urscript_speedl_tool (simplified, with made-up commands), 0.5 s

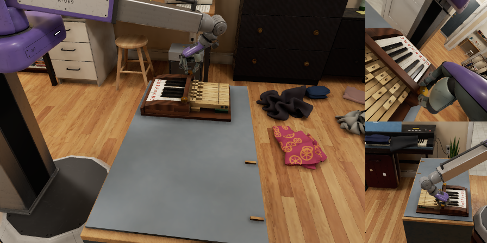R 35 562 1110, 0 100 1, -100 0 -3, 18, tips 14 31 122, 24 63 123, 7 64 123, -9 31 77, -18 32 69. Base. Camera 663, 0 61 79, 100 0 0

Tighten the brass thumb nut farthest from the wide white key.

speedl(in_tool([0.000, 0.001, -0.001, 0.00, 0.00, 1.88]), a=5)
rq_move(251)
set_thumb([0.000, 0.010, -0.003])
set_index([-0.001, -0.007, -0.002])
set_middle([-0.002, -0.006, -0.002])
set_ring([0.000, -0.002, -0.008])
set_little([0.001, -0.003, -0.012])
set_base([0.000, 0.000, 0.000])
